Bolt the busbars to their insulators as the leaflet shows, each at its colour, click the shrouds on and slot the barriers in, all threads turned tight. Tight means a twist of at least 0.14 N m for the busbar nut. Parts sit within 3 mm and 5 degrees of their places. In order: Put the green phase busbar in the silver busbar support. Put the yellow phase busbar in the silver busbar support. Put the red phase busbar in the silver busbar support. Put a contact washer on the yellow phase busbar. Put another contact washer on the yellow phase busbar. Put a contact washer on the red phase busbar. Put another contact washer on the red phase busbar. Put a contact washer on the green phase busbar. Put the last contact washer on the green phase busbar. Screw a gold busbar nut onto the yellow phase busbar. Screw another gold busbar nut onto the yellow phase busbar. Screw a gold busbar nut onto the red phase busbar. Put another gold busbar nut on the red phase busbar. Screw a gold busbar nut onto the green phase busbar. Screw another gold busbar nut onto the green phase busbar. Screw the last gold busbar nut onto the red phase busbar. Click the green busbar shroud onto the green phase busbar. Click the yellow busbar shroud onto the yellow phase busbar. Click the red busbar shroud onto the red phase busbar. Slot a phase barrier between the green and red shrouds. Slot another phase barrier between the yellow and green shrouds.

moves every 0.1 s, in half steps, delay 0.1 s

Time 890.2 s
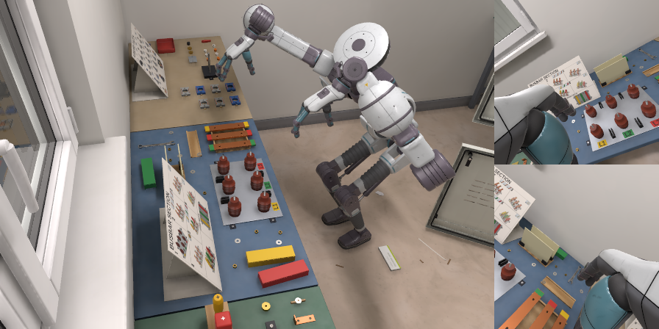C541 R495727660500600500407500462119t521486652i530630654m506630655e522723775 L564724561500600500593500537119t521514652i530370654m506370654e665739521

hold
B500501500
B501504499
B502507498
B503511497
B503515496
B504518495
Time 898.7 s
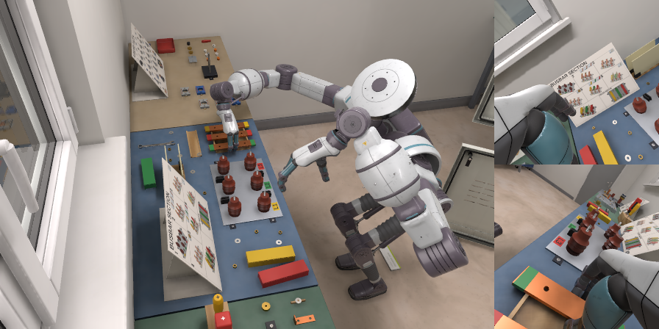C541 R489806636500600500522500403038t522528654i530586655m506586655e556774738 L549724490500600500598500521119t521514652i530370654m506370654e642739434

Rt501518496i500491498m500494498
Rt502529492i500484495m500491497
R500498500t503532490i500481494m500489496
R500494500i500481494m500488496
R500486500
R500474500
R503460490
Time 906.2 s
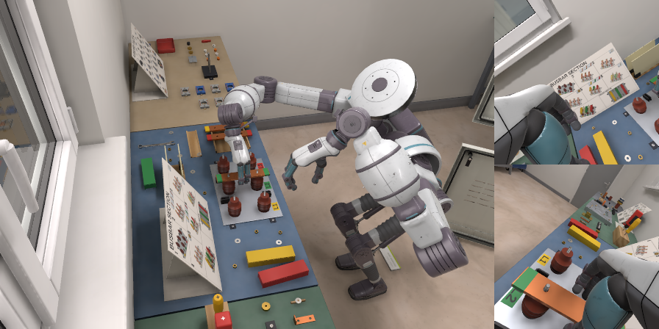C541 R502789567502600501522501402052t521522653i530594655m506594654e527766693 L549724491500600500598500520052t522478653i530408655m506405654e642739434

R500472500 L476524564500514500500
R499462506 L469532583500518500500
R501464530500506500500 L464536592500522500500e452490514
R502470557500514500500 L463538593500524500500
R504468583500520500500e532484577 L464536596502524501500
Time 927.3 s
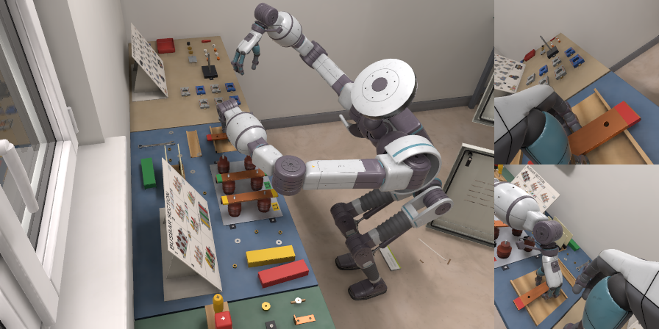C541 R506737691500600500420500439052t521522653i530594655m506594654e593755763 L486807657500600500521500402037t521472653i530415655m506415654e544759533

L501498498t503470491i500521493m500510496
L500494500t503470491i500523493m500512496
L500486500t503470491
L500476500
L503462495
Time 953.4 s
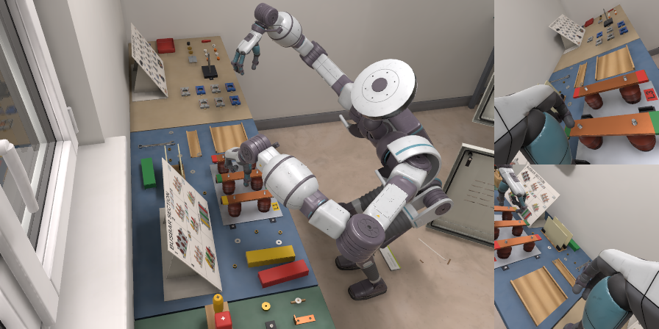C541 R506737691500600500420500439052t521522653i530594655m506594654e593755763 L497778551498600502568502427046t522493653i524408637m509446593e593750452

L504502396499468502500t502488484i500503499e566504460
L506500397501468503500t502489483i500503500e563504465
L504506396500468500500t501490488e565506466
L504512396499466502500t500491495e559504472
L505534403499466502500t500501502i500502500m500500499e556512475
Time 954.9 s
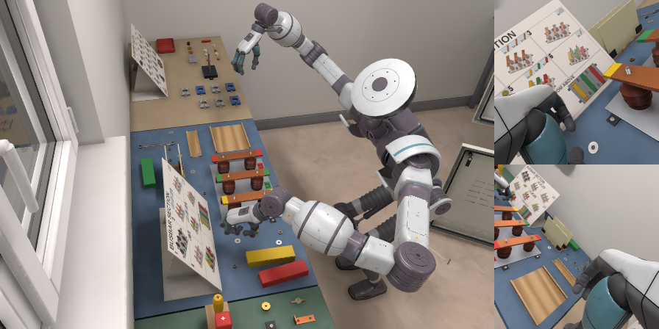C541 R506737691500600500420500439052t521522653i530594655m506594654e594755763 L499799497495600501599505486016t524467633i526416635m509446593e626759435

L496536507e495504502
L493554510e496516500
L494560508e492518503
L497550505e495514502
L499528502499498502500
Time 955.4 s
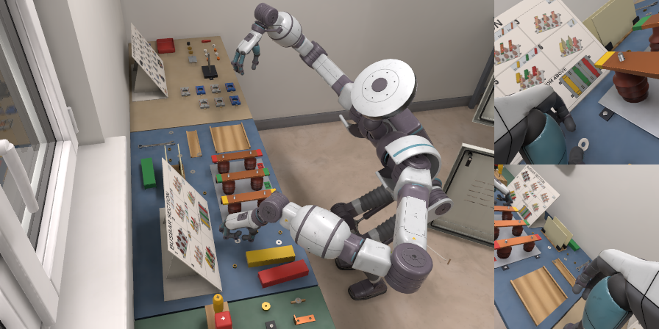C541 R506737691500600500420500439052t521522653i530594655m506594654e593755763 L498810499495600501599505486016t524467633i526416635m509446593e625762435

L502514501
L500506500
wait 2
Lt500499500i500501500
Lt500495500i500505500
hold
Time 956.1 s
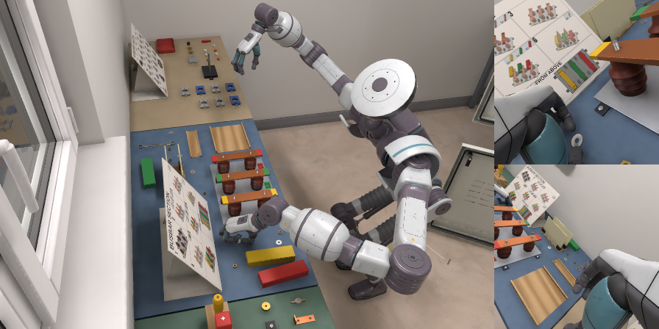C541 R506737691500600500420500439052t521522653i530594655m506594654e593755763 L498813499494600500599506487015t524467633i526417635m509446593e625763435

Li501505500
Li501505500
hold
Lt500499501i500505501
Lt500498501i500504501
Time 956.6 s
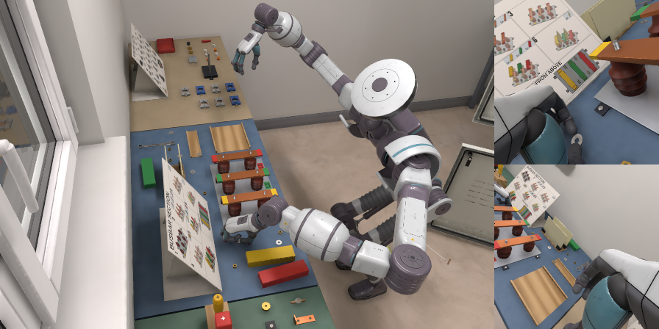C541 R506737691500600500420500439052t521522653i530594655m506594654e593755763 L497813499494600500599506487006t524462632i527425635m509446593e625763435

L500506500t500497500i500505500
Lt500500499i500501499
L501506498t501498499i501503498m500500497
Lt501497499m500501496
Lt501496499i501504498m500501496
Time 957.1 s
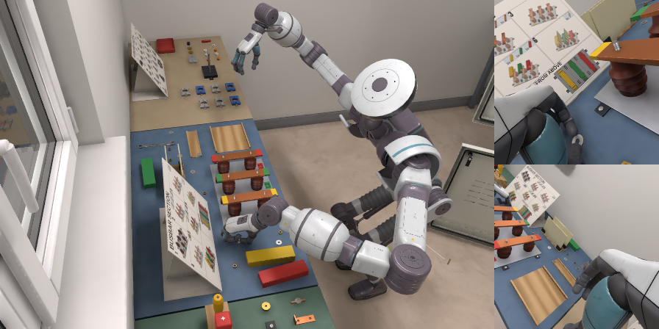C541 R506737691500600500420500439052t521522653i530594655m506594654e593755763 L497813499494600501599506487005t524461633i527427635m509446592e625763435

Li500504499m500500496
Lm500500496
hold
Lm500500496
L500500500
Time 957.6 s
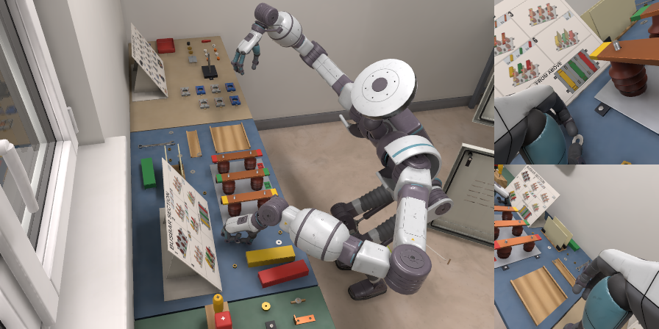C541 R506737691500600500420500439052t521522653i530594655m506594654e593755763 L497813499494600501599506487004t524461633i527427636m509446586e625763435

hold
L500496500i501504498m500499498
L501486498t500497499i500503498
L501476503t500498499m500499501
L499462515500498500500m500500502
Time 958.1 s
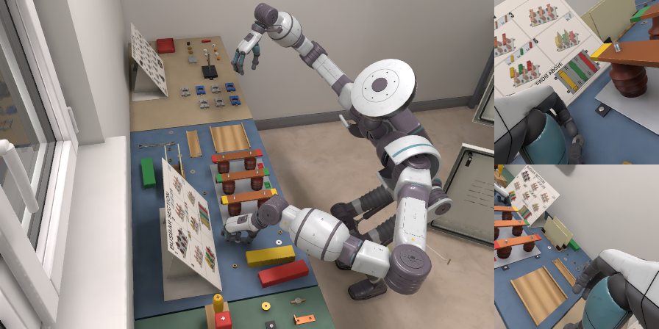C541 R506737691500600500420500439052t521522653i530594655m506594654e593755763 L497812499494600500599506487005t524461633i527427636m509445582e625762435

L497448532500496500500i500502499m500500503
L496432547500492500500e466472514
L494422560500490500500e457464518
L494418569500488500500e450458524
L495428576499488497500e442458529
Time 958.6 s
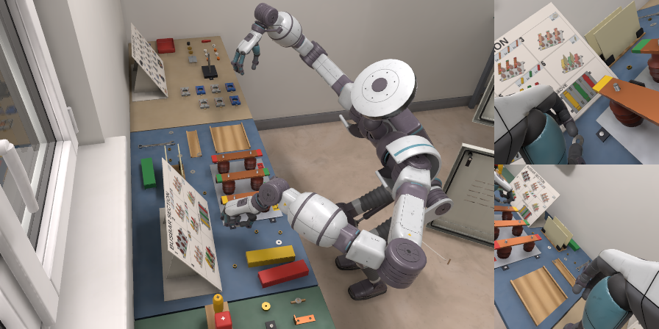C541 R506737691500600500420500439052t521522653i530594655m506594654e593755763 L497797509494600500600506492005t524462633i527427635m509445585e619757438

L494448587498490499500e435466534
L492474590500490500500t500496499i500503499e433474538
L492496572500492500500e449484530
L494504546500496500500
L499504524500498500500i501504498m500500499
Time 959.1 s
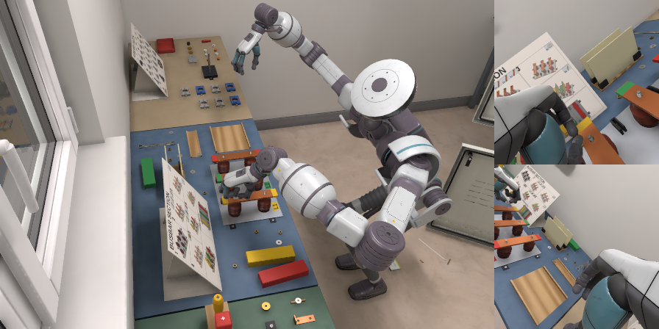C541 R506737691500600500420500439052t521522653i530594655m506594654e593755763 L495786530495600500600505502005t524461633i527427636m509445585e603748446

L502502510t501497499i501503499
hold
Lt500497499m500500501
hold
hold
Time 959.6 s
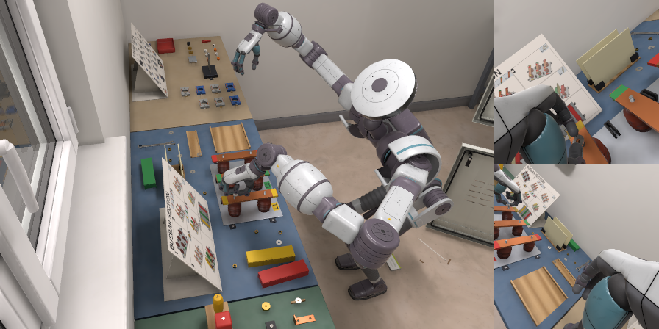C541 R506737691500600500420500439052t521522653i530594655m506594654e593755763 L495786534495600499600505503005t524461633i527427636m509445584e600748448

L500502500
L497506501
L496508500
L496508498
L495508497
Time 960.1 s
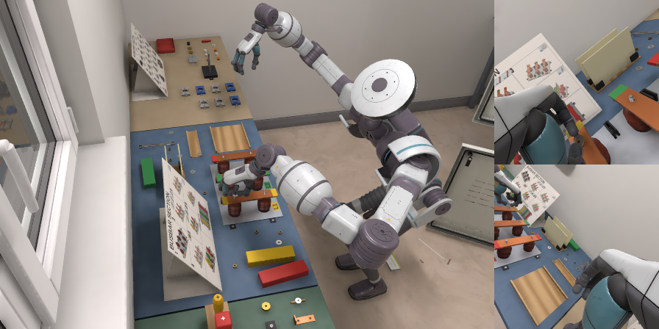C541 R506737691500600500420500439052t521522653i530594655m506594654e593755763 L494787534495600500600505503005t524461633i527427636m509445585e600749448

L495508497
L498508499
L502506501
L502504501
hold
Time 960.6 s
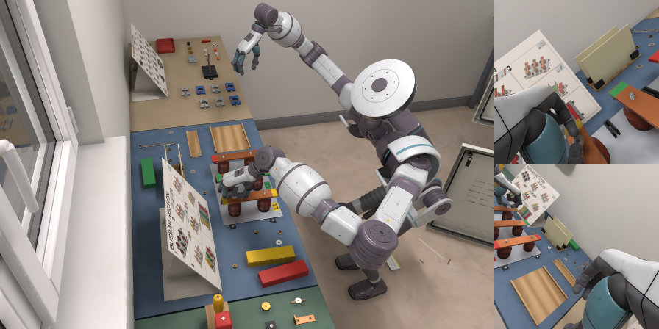C541 R506737691500600500420500439052t521522653i530594655m506594654e593755763 L494789533495600500600505503005t524461633i527427636m509445585e600750448

hold
hold
L500504500
L500508500
L500510500
L500508500
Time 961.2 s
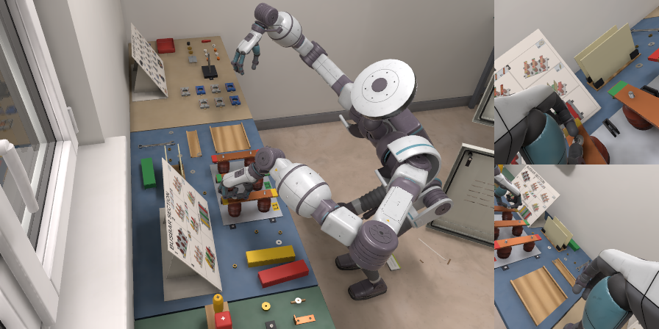C541 R506737691500600500420500439052t521522653i530594655m506594654e593755763 L494790533495600500600505503005t524461633i527427636m509445585e600750448

L500506500
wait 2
Lt500498499
Lt500499500i500501500
Lt500501500i500499500
hold
Lt500502500i500498500
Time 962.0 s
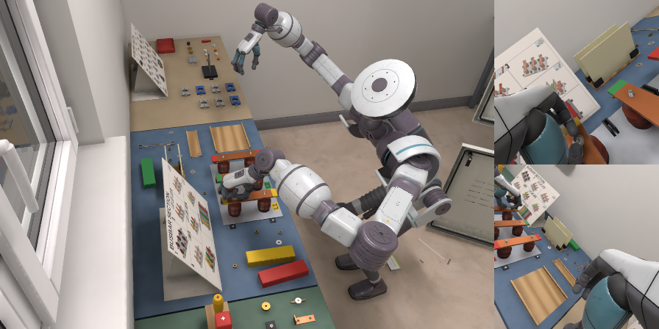C541 R506737691500600500420500439052t521522653i530594655m506594654e593755763 L494791533495600500600505503005t524461633i527427636m509445585e600751448

hold
Lt500505500i499496500
Lt500508500i498490500m500500502
Lt500508501i498489500m500500505
Lm500500506
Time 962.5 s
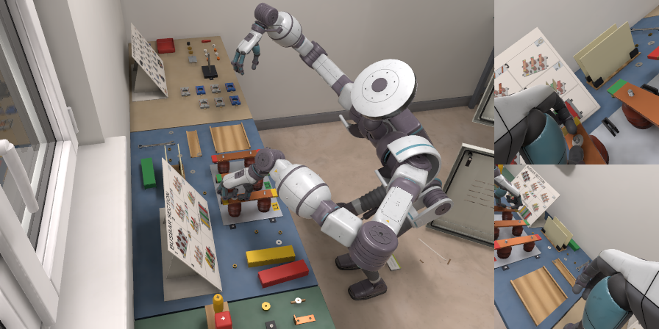C541 R506737691500600500420500439052t521522653i530594655m506594654e593755763 L494791533495600500600505503014t524467633i526420635m509445586e600751448

L500500500t500502501i499498500m500500506
L500494500
L500486500t501498500i501504499m500501500
L500476500t501497499i501504499m500501496
L504470497t500497499e504482500
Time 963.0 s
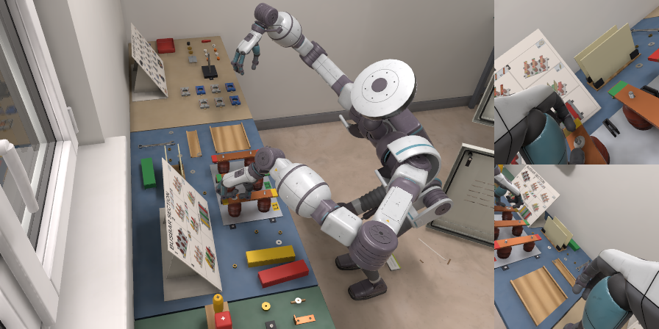C541 R506737691500600500420500439052t521522653i530594655m506594654e593755763 L494789533495600500600505503017t524469633i526417635m509446592e600750448

L517474484t500498500i500500501m500499502e522488489
L536482469t500501500i499500500m500499503e541496476
L555486454501502498500t500498500i500503500m500499500e563500465
L565478444500504500500t500500501i500499500m500500501
L572484438500504500500t500498500i500501500m500501500
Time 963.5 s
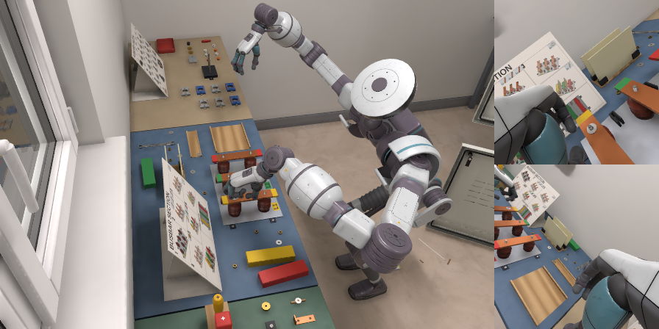C541 R506737691500600500420500439052t521522653i530594655m506594654e593755763 L503783526495600500600505502013t524466633i526420635m509445591e608748443

L575496437501504498500t500499500i500498500m500500502
L573512436501504498500
L568528438501504498500e600522468
L565542444501504498500e599524474
L563550447501504498500t500501500e596528480
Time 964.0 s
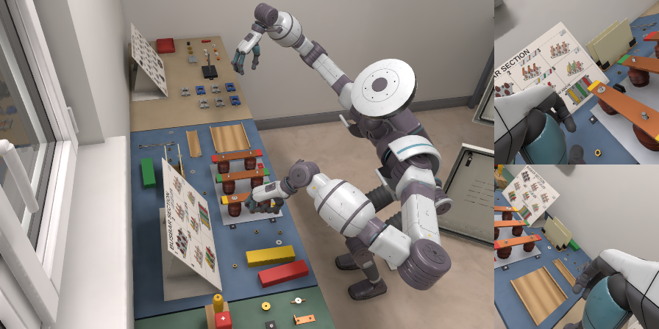C541 R506737691500600500420500439052t521522653i530594655m506594654e594755763 L522786509494600500600506498013t525465633i526418635m509445593e634753433

L560556450e594530483
L553552453501504498500e586526490
L539540464e566516494
L525526477
L513514489
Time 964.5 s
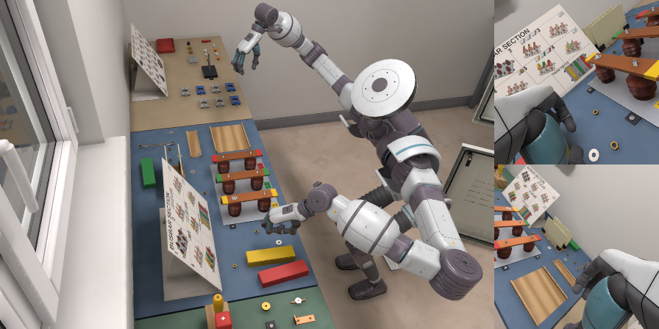C541 R506737691500600500420500439052t521522653i530594655m506594654e593755763 L536798497495600501600505495013t524465633i526418635m509445593e658760429

L505506496
L501502498
hold
hold
hold
L497516505
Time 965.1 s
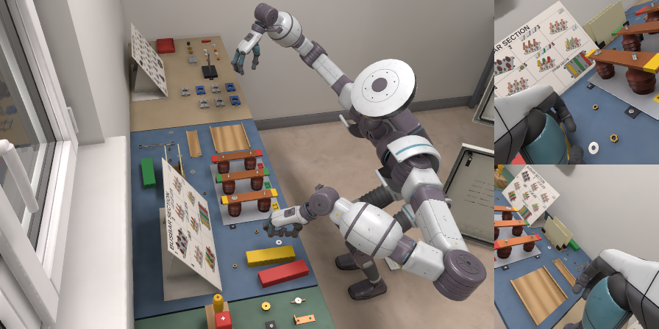C541 R506737691500600500420500439052t521522653i530594655m506594654e593755763 L537799496495600501600505495013t524465633i526418635m509445593e661761429

L496536507
L495554509
L495558506499500502500
L495546504
L499528502
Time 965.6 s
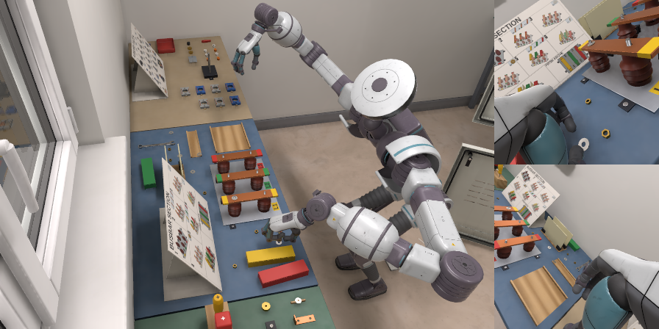C541 R506737691500600500420500439052t521522653i530594655m506594654e593755763 L536810498495600501600505495013t524465633i526418635m509445593e660763429

L500514500
hold
L500504500
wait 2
Lt500499501i500501500
Lt500496501i500505500
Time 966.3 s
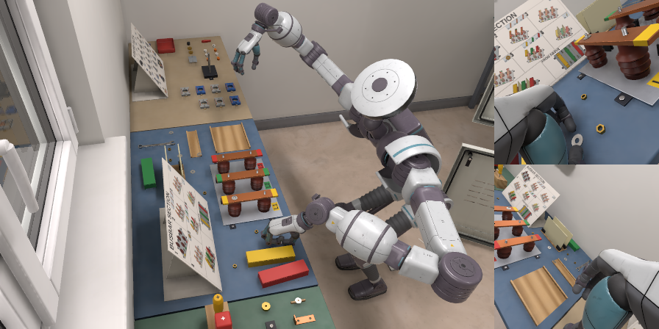C541 R506737691500600500420500439052t521522653i530594655m506594654e593755763 L536813498495600501600505495013t524465632i526418635m509445593e660764429

hold
Li501505500
Lt500498500i501505500
Li501505500
Lt500498500i500505500
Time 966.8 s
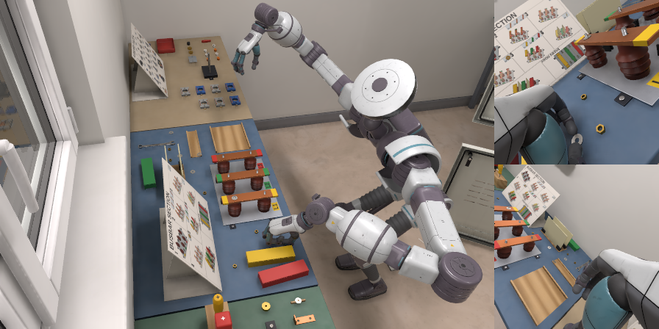C541 R506737691500600500420500439052t521522653i530594655m506594654e593755763 L536813498495600501600505495005t524461633i527426635m509445593e660764429

Lt500501500i499500500
Lt500499499i500502499m500500498
Lt500498499m500501496
Lt500496499i500504499
Lm500500496
Lm500500496
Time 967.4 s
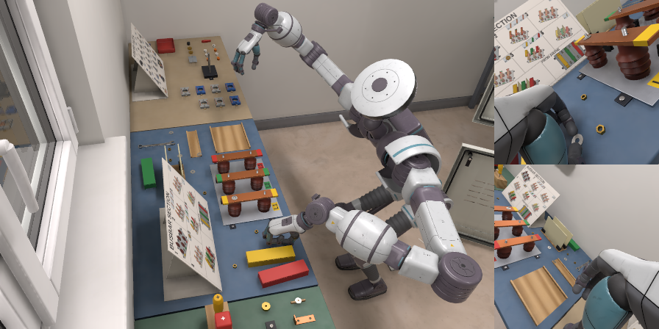C541 R506737691500600500420500439052t521522653i530594655m506594654e593755763 L536813498495600501600506495005t524461632i527427635m509446590e660764429

hold
Lm500500496
L500500500
L500498500m500500496
L501496498
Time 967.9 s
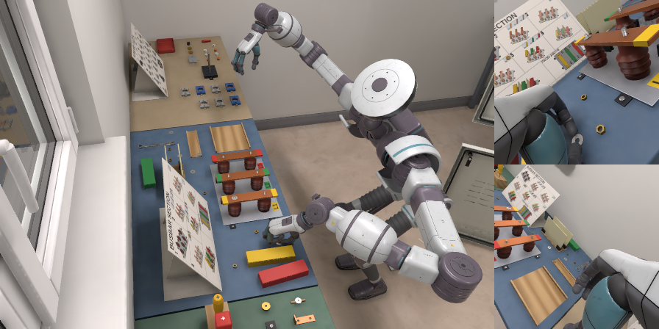C541 R506737691500600500420500439052t521522653i530594655m506594654e593755763 L536813498495600501600505495005t524461633i527427636m509446584e660764429

L501486498t501497499i501503498m500499498
L501474503t500498500i500502499m500499501
L496464516m500500502
L490456533500498500500m500500503
L484444548t500498499
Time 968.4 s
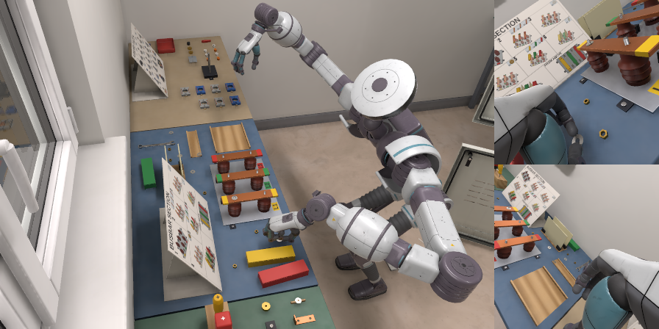C541 R506737691500600500420500439052t521522653i530594655m506594654e593755763 L536808499494600501600506495005t524461633i527427636m509445582e659763429

L481430558498496499500
Re500502500 L480428566498494499500e420466511
L479430572500494500500e416460515
L478442578501496498500e411462520
L475458584501496498500t500497499i500503499m500500501e403466527
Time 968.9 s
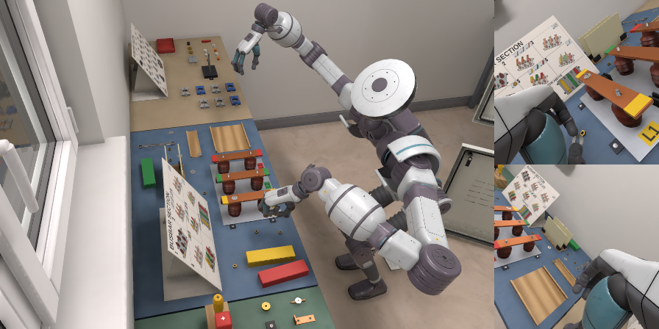C541 R506737691500600500420500439052t521522653i530594655m506594654e593755763 L531791515495600500600505500005t524461633i527427636m509445584e640756432

L472478589500496500500e399470534
L474492586500496500500e404476538
L480502566e428486530
L488506541499498502500t501496499i501504498m500500499e456492520
L494506520m500500498
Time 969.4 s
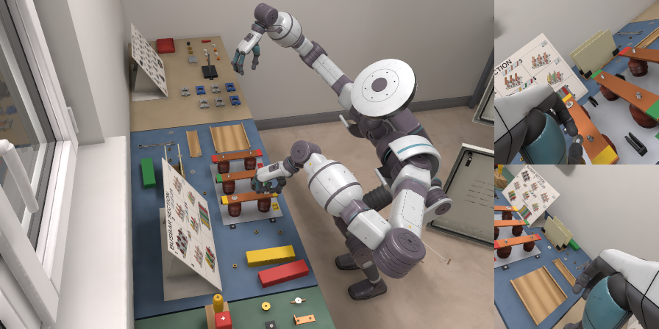C541 R506737691500600500420500439052t521522653i530594655m506594654e593755763 L524785537496600500600504503005t524461633i527427636m509445585e615748440

L498502508t500497499
Li500503499m500501500
Lm500500501
hold
hold
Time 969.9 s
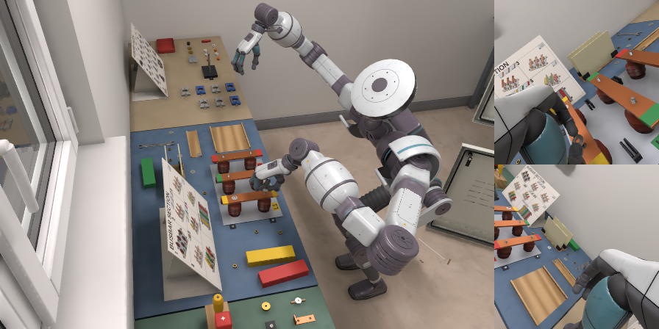C541 R506737691500600500420500439052t521522653i530594655m506594654e593755763 L524786540495600500600505504004t524461634i527427636m509446584e612748442

L502506501
L503510504
L502510501
L498508499
L496506498
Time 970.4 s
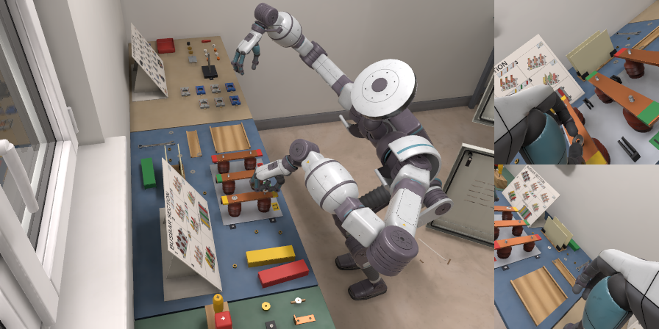C541 R506737691500600500420500439052t521522653i530594655m506594654e593755763 L524787540495600500600505504005t524461634i527427636m509445584e612749442

L496506498
L498506499
L500508500
L500510500
L500510500
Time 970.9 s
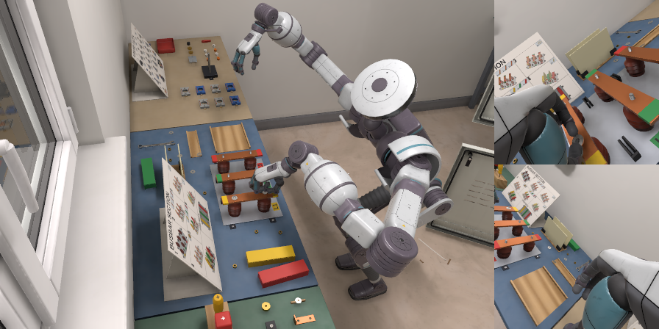C541 R506737691500600500420500439052t521522653i530594655m506594654e593755763 L524789540495600500600505504005t524461634i527427636m509445584e612750441

L500508500
L500508500
L500506500
hold
hold
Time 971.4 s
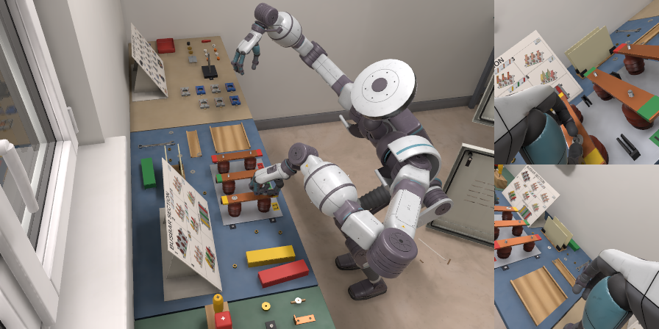C541 R506737691500600500420500439052t521522653i530594655m506594654e593755763 L523791540495600500600505504005t524461634i527427636m509445584e612751441

hold
Li501504498
Lt501496498
Lm500500499
Rt500499501i499502501m500499500 Lm500500498
Rt500491502i498510502m500489496 Lm500500498
Rt500479501i495522501m501470475 Lm500500498
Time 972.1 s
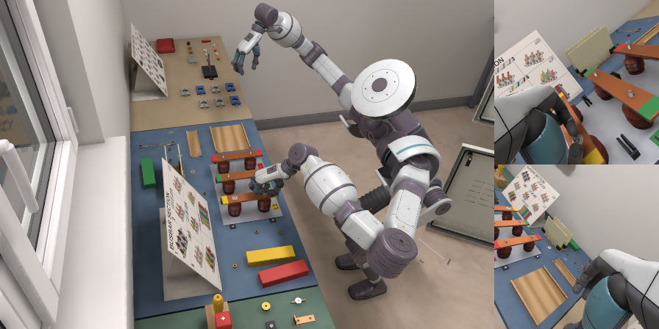C541 R506737691500600500420500439053t521521653i530596655m506593654e593755763 L523791540495600500600505504005t524461633i527427636m509445583e612751441

Rt500471499i493529498m502463451
Rt500474497i494523496m502476453
Rm501494472
Rm501498490
Rm500499493
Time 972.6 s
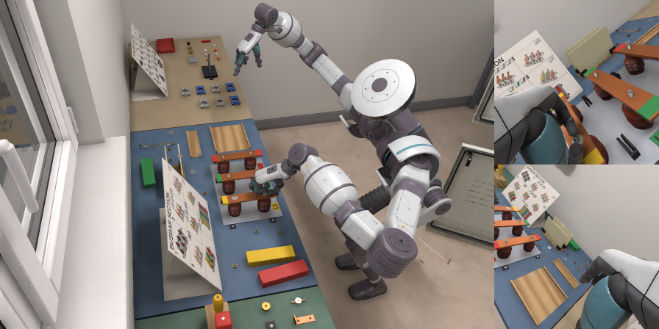C541 R506737691500600500420500439084t521487652i522627654m508555599e593755763 L523791540495600500600505504005t524461633i527427636m509445581e612751441

hold
Rt500503501i499496501 Lt500498499i500502499
Rt500507502i499493501 Lt499500500i500501500
Rt500509501i500491500 Lt500501500i500499500
Rt500511500i500492499
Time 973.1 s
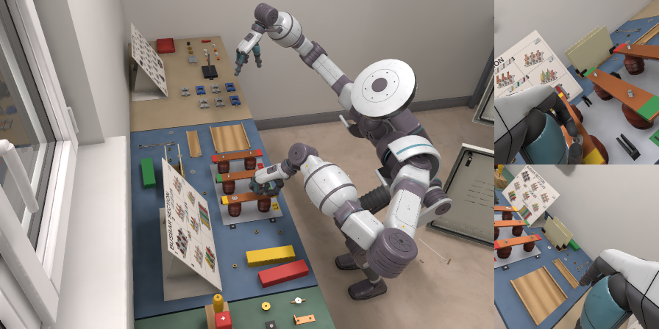C541 R506737691500600500420500439075t521491653i521618656m508554593e593755763 L523791540495600500600505504005t524461633i527427636m509445581e612751441

Rt500510500 Lt500502500i500498500
Rt500510500i500494500 Li500497500
Rt500510500i500492500 Lt500504500i499497500
Rt500510499i500490495 Li499497501
Rt501510494i501490490
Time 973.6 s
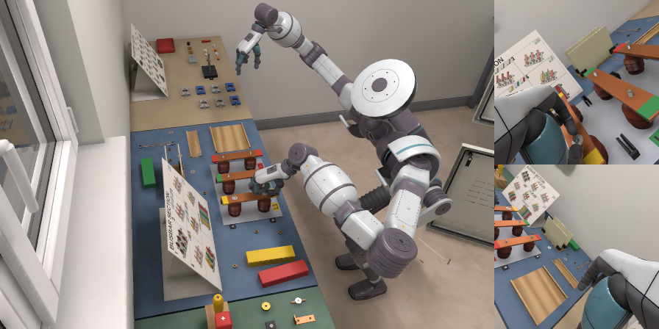C541 R506737691500600500420500439052t521508653i521606655m508554593e593755763 L524791540495600500600505504009t524464633i526424635m509445581e612751441

Rt502511486i502491485 Lt501502501
Rt502510483i503492486 Lt501498501i500498500m500500511
Rt501506486i502492491 Lt500499500i500500499
Rt501506493i502491496 Lt500497499i500503498m500500505
Rt500508497i500497499 Lm500500496
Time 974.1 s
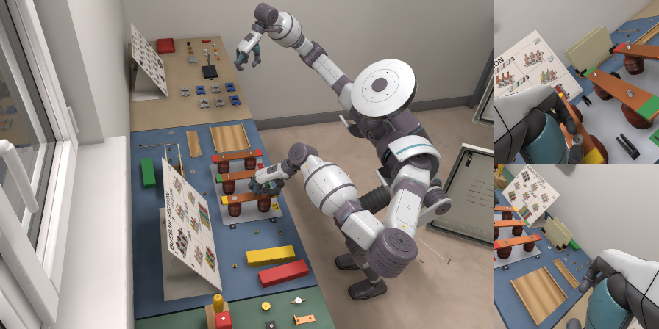C541 R506737691500600500420500439028t524524634i525590636m508554593e593755763 L524791540495600500600505504009t524464633i526423635m509446591e612751441

Rt500508500i500497500 Li500502499m500500496
Rt500497502i500498500 Lt500498501i500497501m500500503
Rt501502498i502490497m501500497 Lm500500506
Rt500500499i500498500m501500500
Rt500504499m500500501
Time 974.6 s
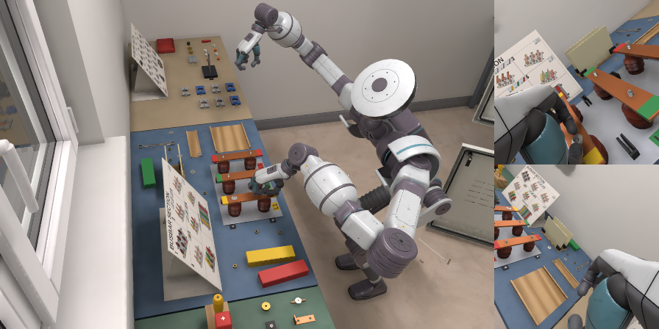C541 R506737691500600500420500439017t524530633i526581634m509554592e593755763 L524791540495600500600505504006t524461633i527423635m509446592e612751441

Rt500505499i500497500m500500499
R492506494500502500500t500500501i500501500m500501500 L500498500
R480516483500508500500t500500501m500500501 L500490500
R464530466500518500500 L500478500
R447544450501526503500 L500464500
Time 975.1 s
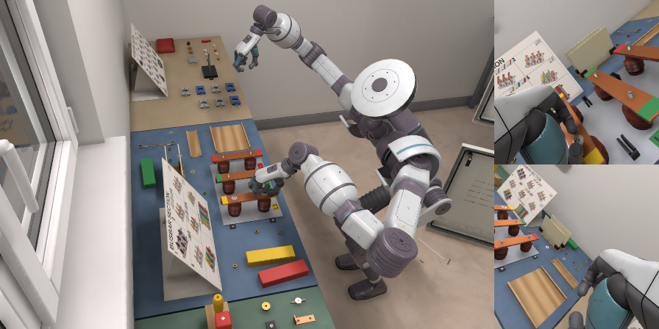C541 R503739689500600500418500443016t524532634i526583635m509554593e592755762 L524790540495600500600505504006t524461633i527422635m509446593e612750441

R437556438501532503500 L502464488e513482496
R432558436499534502500 L507476465501504498500e537492485
R431558433501536503500 L513486439501506498500e564506472
R432558431501536503500e442498468 L520488418501508498500
R432558431500536504500e439496462 L521484407501510498500
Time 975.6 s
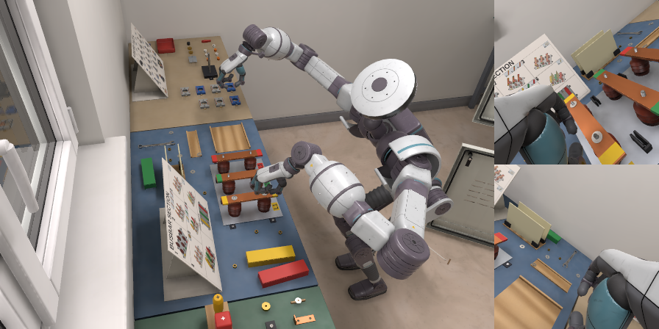C541 R486754672500600500404500471016t524532634i526583635m509554593e580755756 L526783531496600500600504501006t524461633i527422635m509446593e619749439

R433556434500536504500e435498455 L521482403501510498500
R430558435501536503500 L520484405499510497500
R430558435501536503500 L522484405499510497500
R431560433503536504500 L522486405499510497500
R431560433503536504500e427502428 L523484404501510498500e573510493
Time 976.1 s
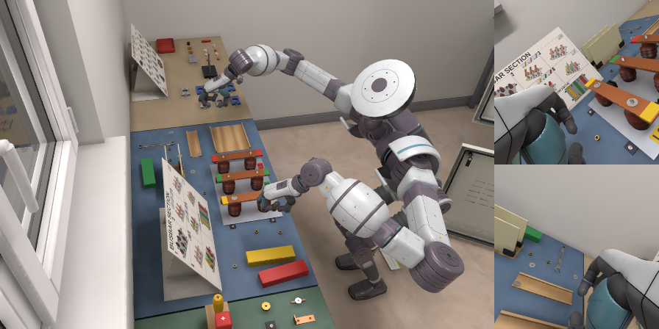C541 R467769655498600500400498504016t524532634i526583635m509554593e562755743 L531778505497600500600503491006t524461633i527422635m509446593e643754431

R431558433500536504500 L521484403502510496500
R430556435500536504500 L520484405499510497500
R430560435501536503500 L521486407499510497500
R430560435503536504500e434510405 L520484409499510497500
R430558435503536504500e439510401 L517486423501508498500
